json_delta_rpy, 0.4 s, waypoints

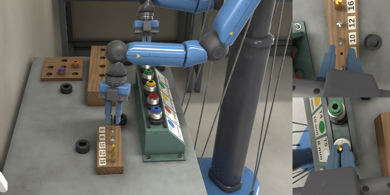R 281 -152 192, 21 46 -86, 91 -41 0, 7. L 561 117 132, 16 20 -97, 77 -64 0, 23. Base. Camera 1051 1127 947, -44 -72 -54, -87 50 4

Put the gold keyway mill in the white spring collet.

{"right": {"position": {"x": -0.1, "y": 0.0, "z": -9.0}, "rotation": {"roll": -0.1, "pitch": -0.1, "yaw": 0.0}, "grip": 0.23}, "base": {"forward": -0.2, "left": 0.0, "turn_left": 0.0}}
